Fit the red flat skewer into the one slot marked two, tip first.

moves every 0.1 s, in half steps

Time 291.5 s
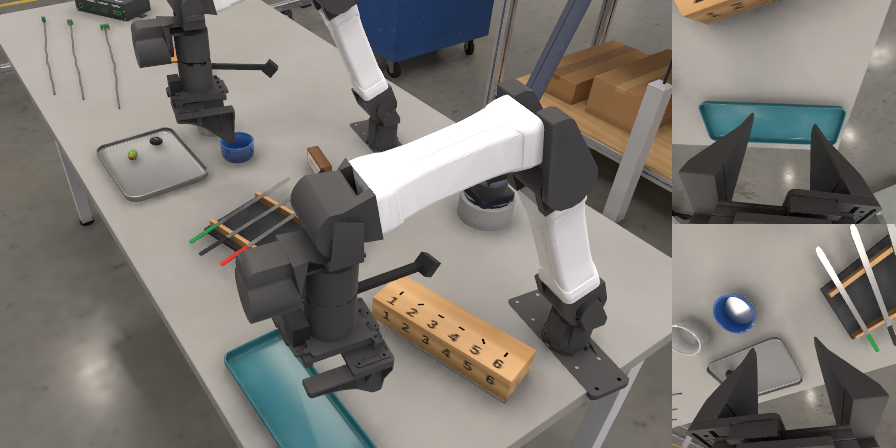C539 R456652506502600500541499409075 L515654371501600501540501408075

R500500500500500500460
R506502492500500500460 L503496503500498506500
R512504479500500500466 L509492508501496516500
R525510461502498499500 L520484517501492531500
R540516441505494496500 L531470526502490546500
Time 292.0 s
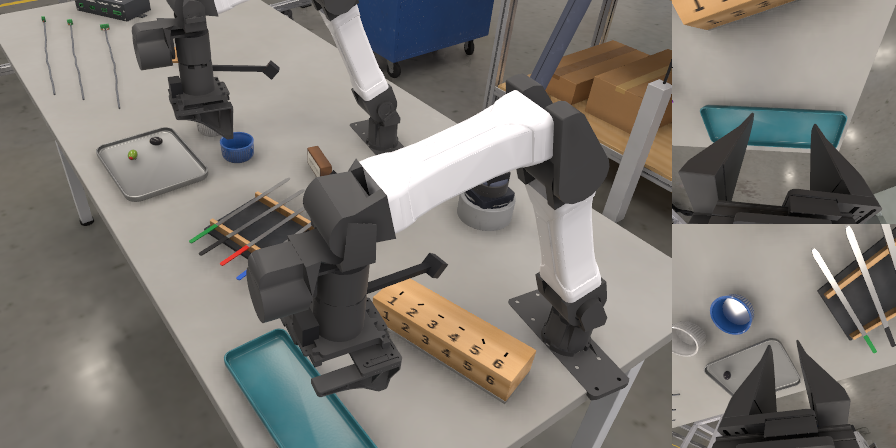C539 R457652503503600500541499409032 L518654373497600502541503409075

R552518425507488496500 L535458531502486558500
R556518419508486493500 L534456533501486565500
R558518419510484493500 L532462536502486566500
R559520423512482490500 L533468538503488564500
R559520423511480488500 L534472540505488563500
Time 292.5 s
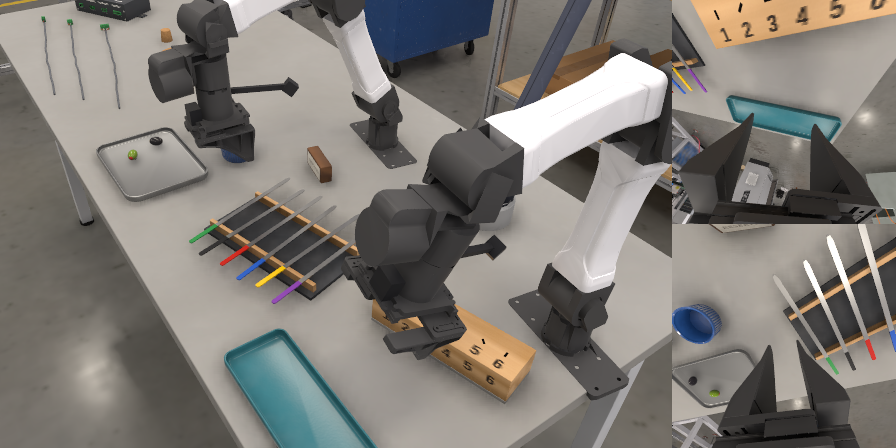C539 R468654488506600504553500415032 L529648380464593500544517412075

R558516423509476489500 L536474541507490563500
R558514423507474489500 L541474544508492560500
R558518425507470489500 L545476549512496557500
R555524428507468489500 L550480560513502555500
R549534430507466489500 L558484572517508553500
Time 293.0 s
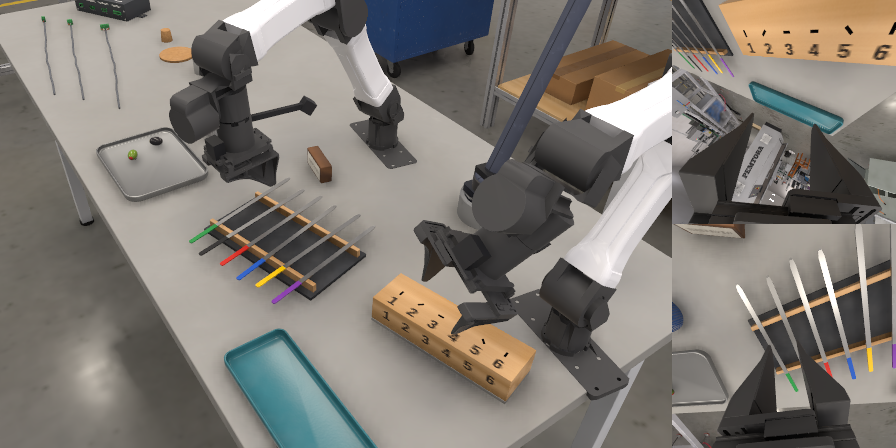C539 R478657474509599509568500427032 L540644387435576499541534415075

R540542435503470491500 L562488585517514553500
R531546440501476496500 L563490593517522553500
R523538453497484499500 L552496586517524541500
R514524464492494502500 L535502571
R504512474 L517504553512522513500
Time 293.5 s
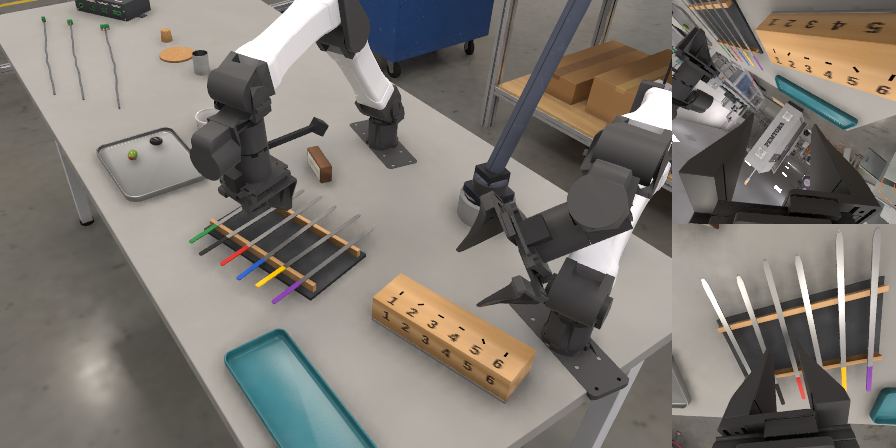C539 R484663465510599511576499435032 L549641398417556505527547416075

R501506483
R501504491496502501500
hold
hold
R503514495501498497500
R502532493504492492500
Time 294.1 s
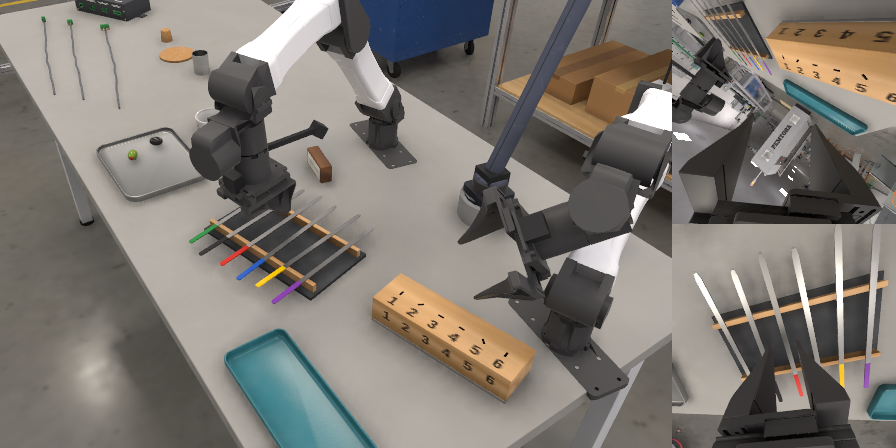C539 R483663464509599509576499435032 L549641400416554509522548415075

R499554490505488490500
R497580484507486487500
R497588484505486490500
R498578486502490493500
R501558489501492496500
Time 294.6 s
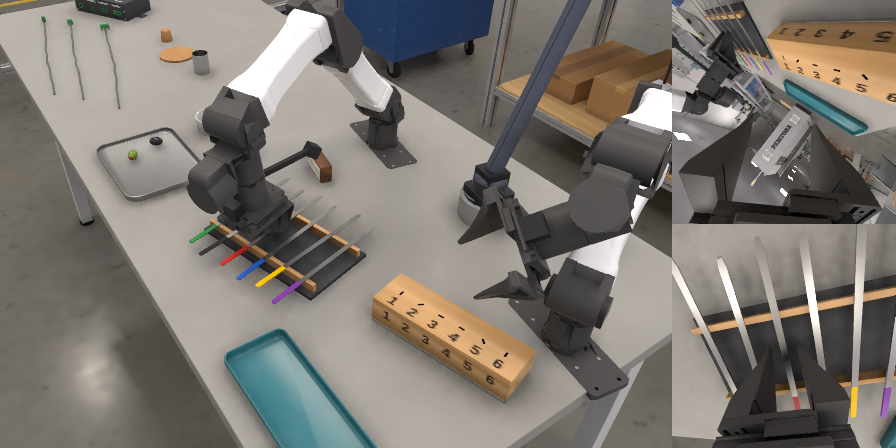C539 R482674464513598514579498439032 L549641400416554510521549415075

R508542498501494496500
R511534503504496492500
R514530504
R514524504
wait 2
R514524504505498494468
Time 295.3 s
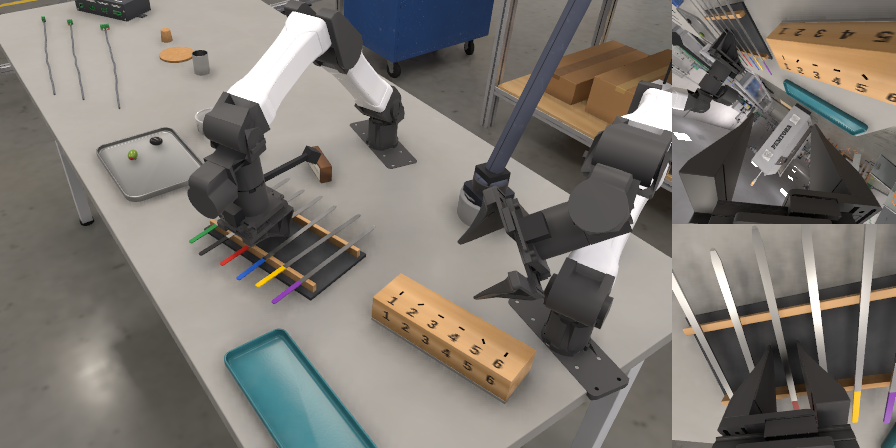C539 R482676463513598514580498440032 L549641400416554510521549415075

hold
hold
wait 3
R515486502503500495500
R519448500497500499500
R529408491486496502500
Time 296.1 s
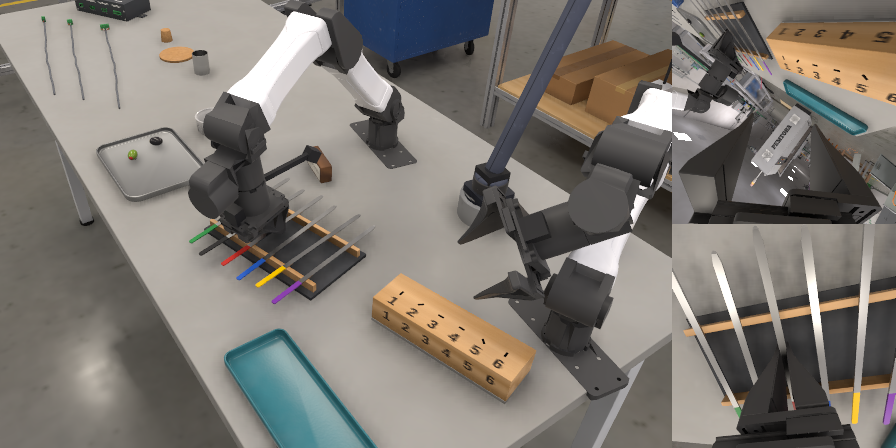C539 R483675464514598515580498440007 L549641400416554510521549415075

R539374477471490507500
R542360461454484514500
R546366452445480517500
R549390449442478516500
R549420449445478513500
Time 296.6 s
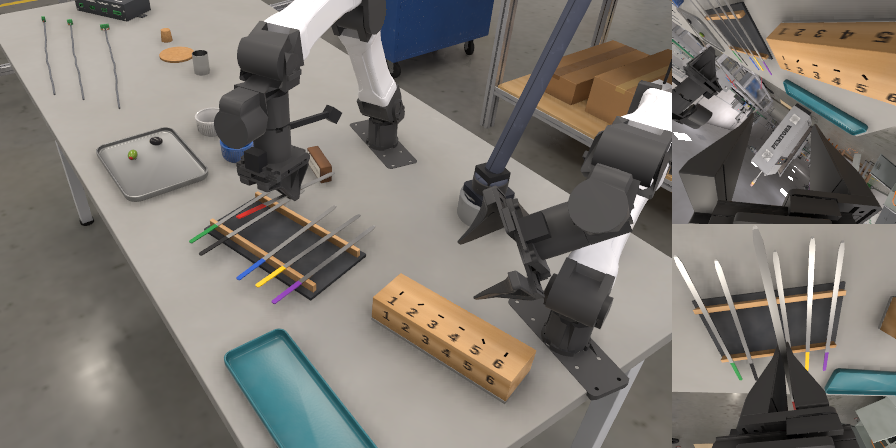C539 R490653459504599490585491449007 L549641400416554510521549415075

R548436441445478513500
R547438431442478516500
R548428420438480517500
R548420414435480519500
R548418412433480519500
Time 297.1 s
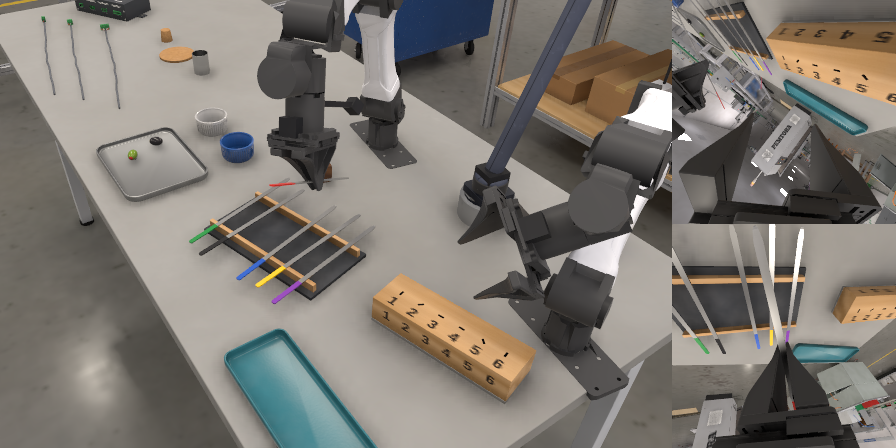C539 R499643449499592462592486463007 L549641400416554510521549415075

R548422412435482519500
R550426413435482519500 L503506510
R551426410435482519500
R550426411433484521500
R548424414433484521500
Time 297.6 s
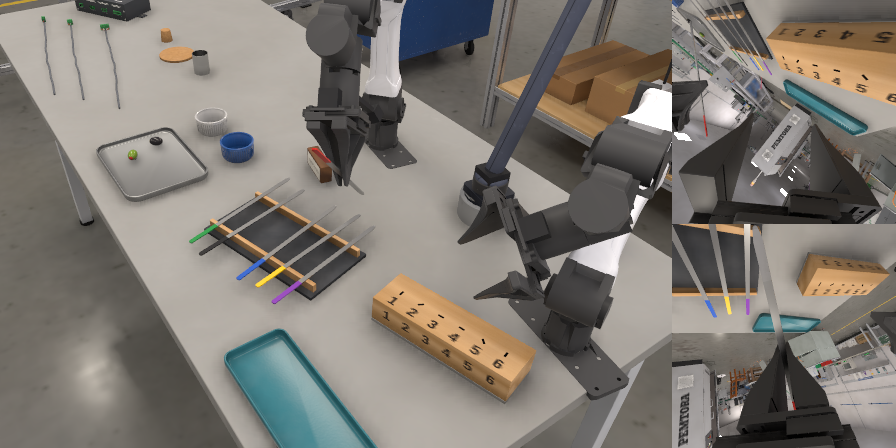C539 R509634437497575434597486479007 L549641400416554510521549415075

R545422417432484524500
R544422419432484524500
R540422422430484524500
R542420426431484526500
R543422430429484527500
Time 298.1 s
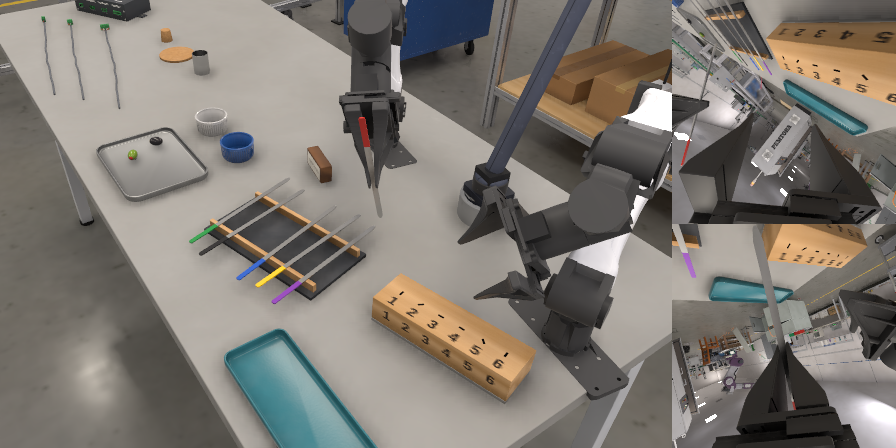C539 R519627426499551414599491494007 L549641400416554510521549415075

R546422433428482525500
R551432436426482525500
R554448439428482525500
R560480443441486521500
R561512447458490513500
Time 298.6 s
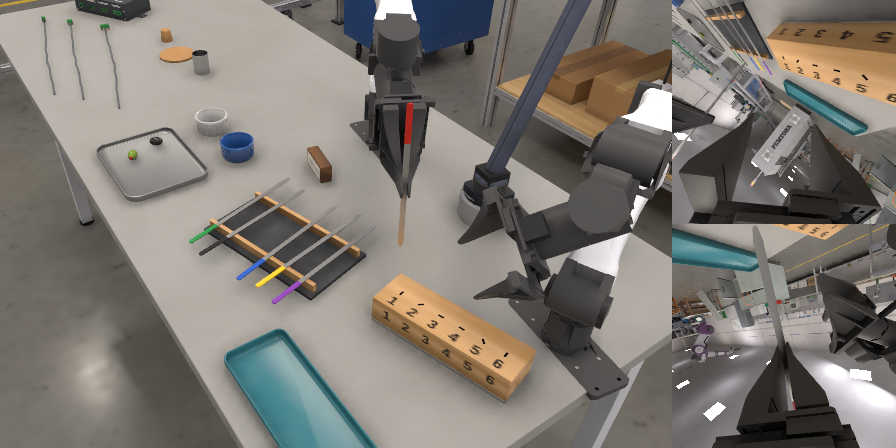C539 R530625418506523403600502507007 L549641400416554510521549415075

R551534457477494507500
R538554469494498502500
R522546485504500499500
R510528493
R505512496499500498500
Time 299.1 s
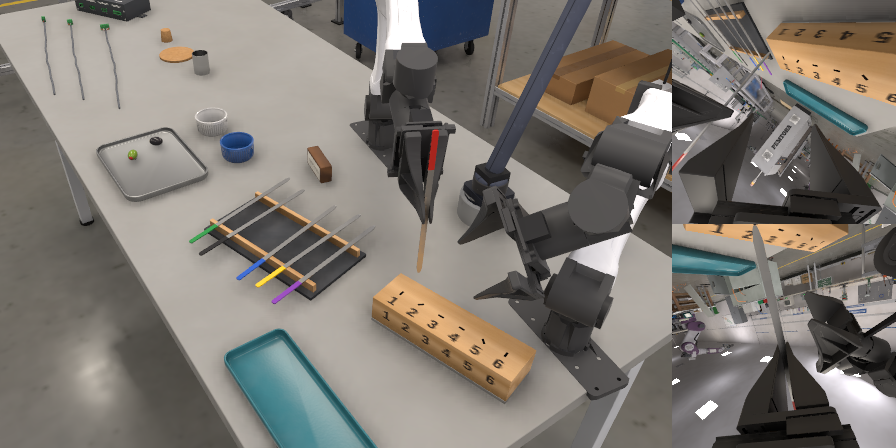C539 R536633414509521403599503510007 L549641400416554510521549415075

hold
hold
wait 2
R505484482491500499500 L503506510504502501460
R504466465483502499500 L503506510504502501460
R505462448479502498500 L503506510504502501460
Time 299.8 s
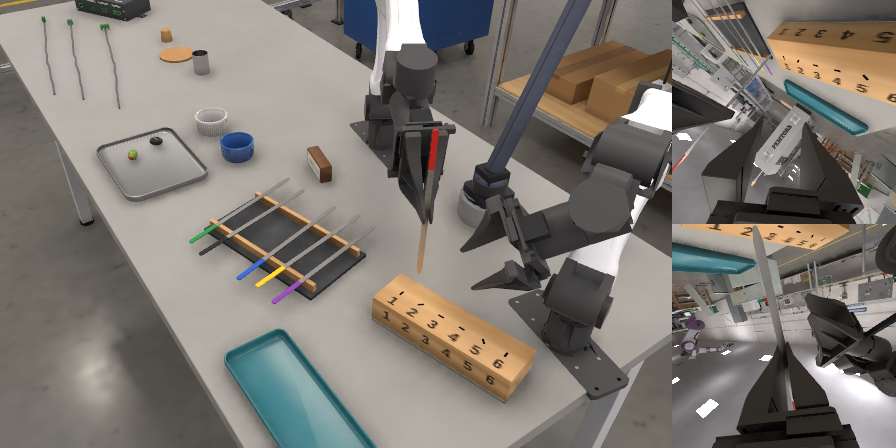C539 R536632413509519402600503509007 L549641400416553510521549415040

R505464437475500500500 L503506510504504499462
R505468437475500500500
R506482446479500498500
R508506464487500498500 L504508507504502499500
R507526481495500497500
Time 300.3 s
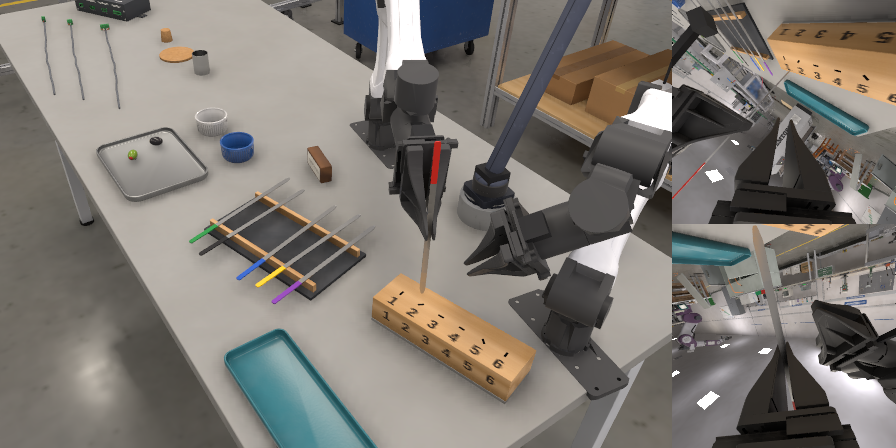C539 R536633406509513401600504509007 L549641400416553510521549415013

R508528491499500496500
R508526498501500497500 L502506508
R506524500
hold
hold
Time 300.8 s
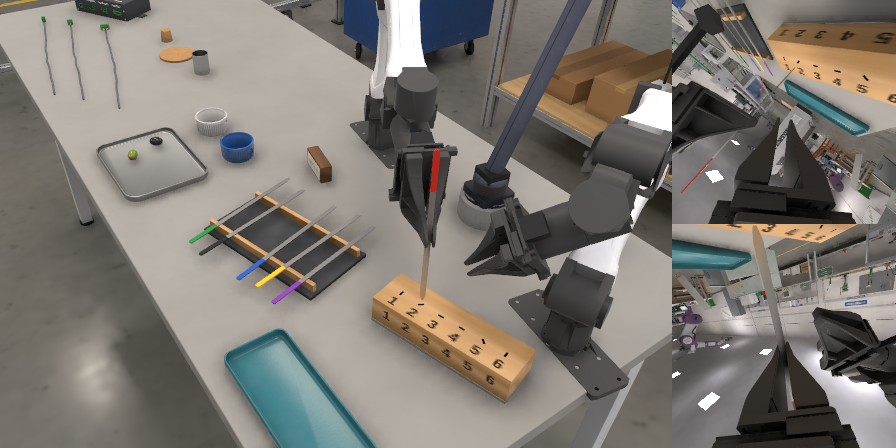C539 R536636405509513401600503509007 L550641401416553510521549415013

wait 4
R506516498
R506520498501500497500
R507530496504500499500
R507538496506500498500
R507544496508500498500
R507542496508500498500
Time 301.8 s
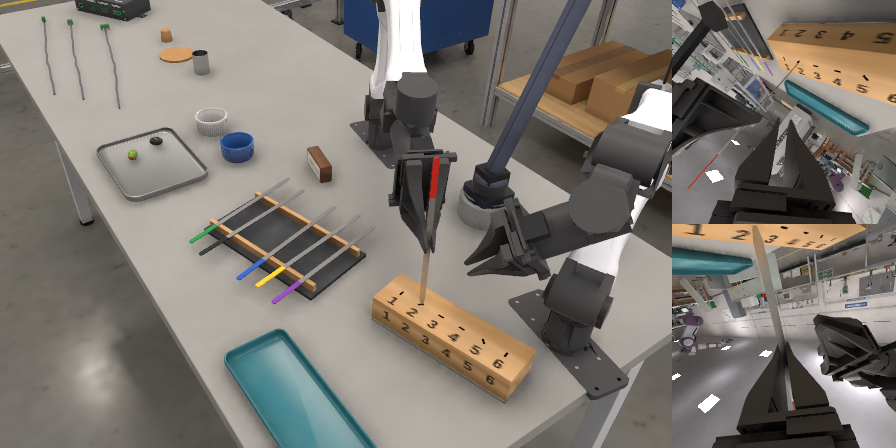C539 R536638405509515402600503509007 L550641401416553510521549415013

R505534496
R506528498
hold
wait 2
R507512496497500499500
R506510494494500500500
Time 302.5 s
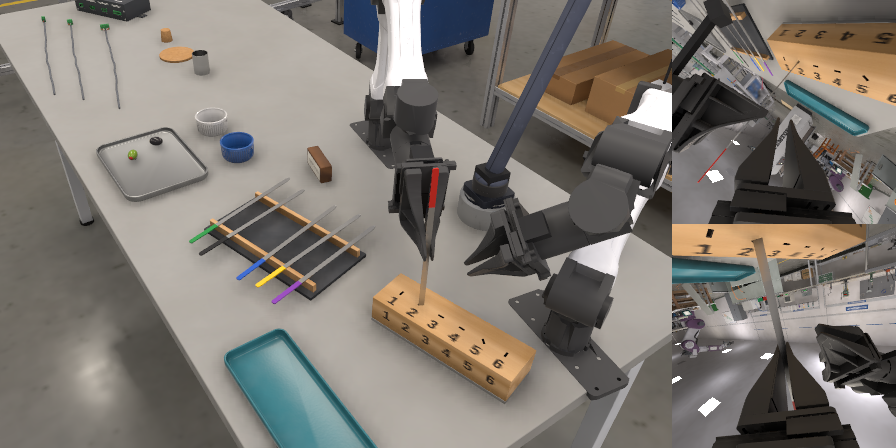C539 R536641404508517402600502509007 L550641401416553510521549415013

R506518492
R504530492492500502500
R505542494495500504500
R505548496497500503500
R504554501501500504500
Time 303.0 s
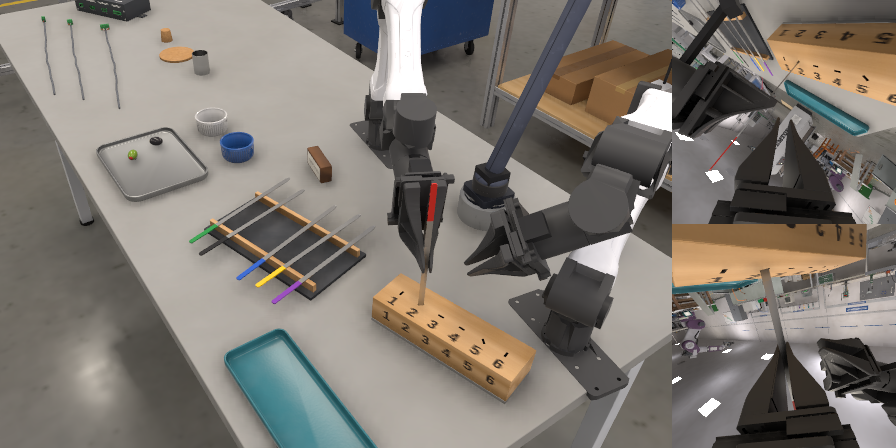C539 R536647404508517402600503509007 L550641401416553510521549415013

R504558505507500502500
R505556509509500501500
R503558510511500501500
R503560510
hold
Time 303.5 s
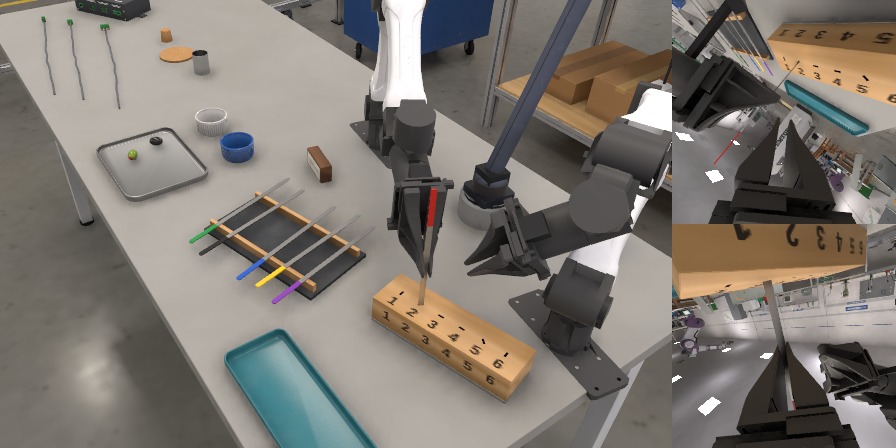C539 R536649404508517402600503509007 L550641401416553510521549415013

hold
R502540508509500501538 L499502498501498497500
R503522510506500500500 L494500489499496496500
R502502520503498501500 L490500476496490493500
R499480538498498501500 L484498463492486488500
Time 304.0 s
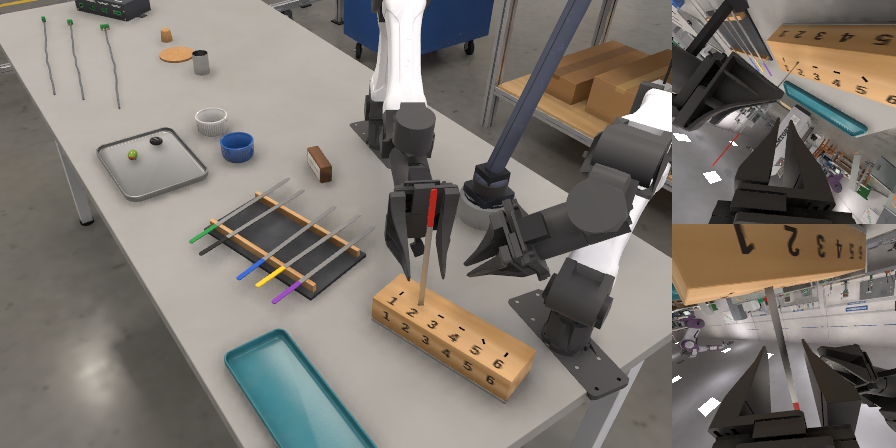C539 R536650405508517402600503509045 L549642400417555510522549415013

R498470566 L481496454489482485500
R499456589498496501500 L477492446487480485500
R498454595498496501500 L475488447486480488500
R499464590503496501500 L475488453486482490500
R496480575503498501500 L477488467489488493500
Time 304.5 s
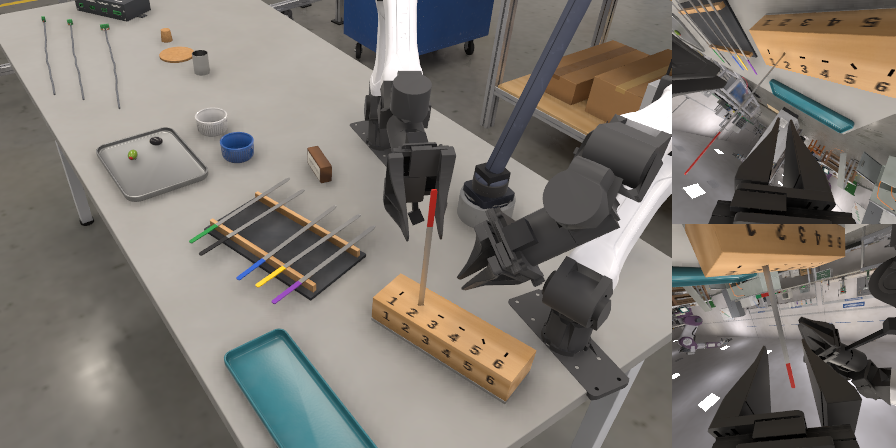C539 R536643417509514401599503510045 L547643395422563504531543415013

R495494558 L481486481491494497500
R494504540 L486486488494496500500
R495508525
R497508516504500501500
hold
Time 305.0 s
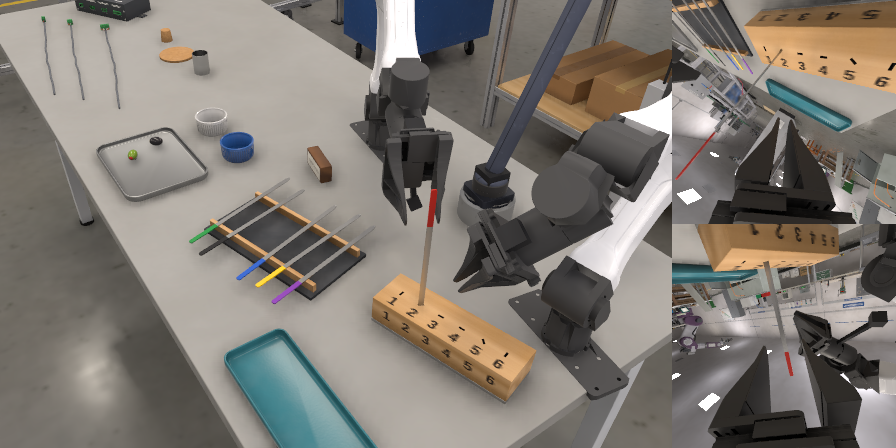C539 R535641423509515402599503510045 L545643394424565501534541415013

hold
hold
hold
hold
hold
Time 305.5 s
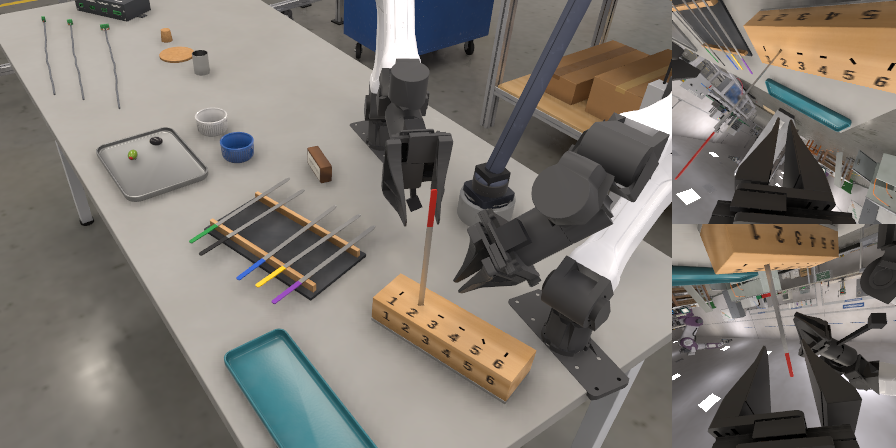C539 R535641424509515402599503510045 L545643394424565501534541415013

hold
hold
hold
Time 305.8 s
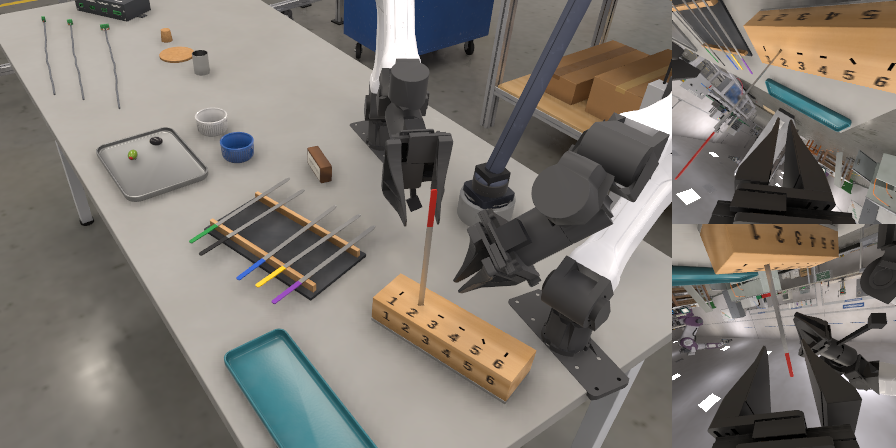C539 R535641424509515402599503510045 L545643394424565501534541415013

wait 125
L494488494
done
